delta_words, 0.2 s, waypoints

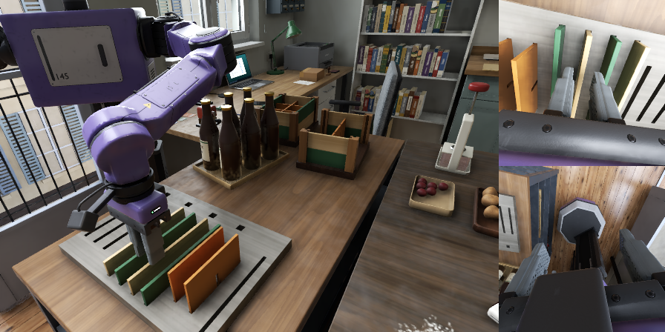R -672 34 543, 0 100 0, -97 0 22, 94. L -188 365 372, -1 100 0, -82 0 57, 24. Base. Camera 446, -2 48 88, 100 4 0

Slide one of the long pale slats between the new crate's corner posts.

R right 1 L right 1 down 22 away 1 ccw 1
